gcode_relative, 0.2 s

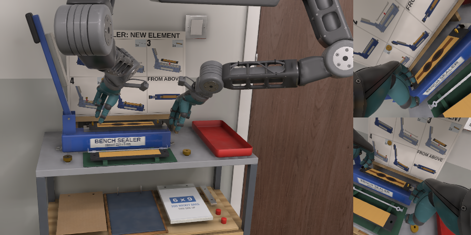R 164 33 106, 4 29 -96, 100 0 4, 38, tips 15 20 124, 24 74 125, 6 74 125, -10 41 66. L 214 268 122, 0 38 -93, -100 0 0, 39, tips 15 -20 124, 24 -74 125, 6 -74 125, -10 -40 66. Base. Camera -1015 331 504, 93 -23 -29, -23 -97 4

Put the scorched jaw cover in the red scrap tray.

T2 G91 G1 X0.0 Y0.0 Z0.0 A0.0 B0.0 C0.0 S42.9
T2 M100 (thumb) -0.1 7.9 2.1
T2 M100 (index) -2.0 -9.5 2.1
T2 M100 (middle) -0.5 11.0 -7.0
